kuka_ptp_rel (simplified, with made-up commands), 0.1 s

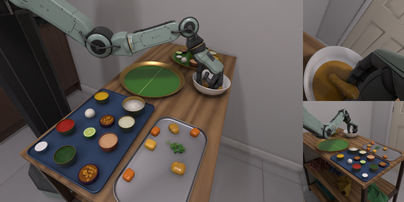R joints -40 45 63 -18 -75 29, 696 458 43, 0 0 -100, 98 18 0, 30, tips 20 29 149, 31 79 150, 8 78 150, -14 51 69. Torso joints 612. Base. Camera 874 -172 456, -46 60 -65, 77 63 4

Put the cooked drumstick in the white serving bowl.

GRIP(31.4)
SET_thumb({thumb_x 0.1, thumb_y -1.6, thumb_z 0.1})
SET_index({index_x 0.1, index_y 1.2, index_z 0.0})
SET_middle({middle_x 0.0, middle_y 1.0, middle_z 0.0})
